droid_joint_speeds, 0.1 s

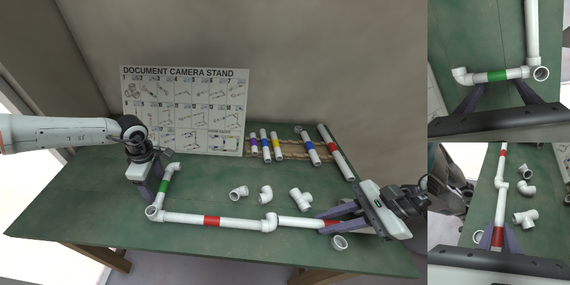R joints 97 107 -126 115 -67 54 -82, 284 -361 21, 15 55 -82, 96 -26 -1, 26. L joints 95 24 -119 86 -83 64 -46, 496 128 17, 0 0 -100, -96 26 0, 86. Torso joints 384. Base. Head -10 44. Camera 151 -14 537, 71 -12 -69, -17 -98 0

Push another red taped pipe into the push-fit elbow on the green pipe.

[-0.27, -0.08, 0.16, 0.09, 0.01, -0.17, 0.06, 1.00, 0.00, -0.04, 0.00, 0.02, -0.01, -0.01, 0.07, 0.33, 0.006, 0.000, 0.000, 0.00, 0.00, 0.00]
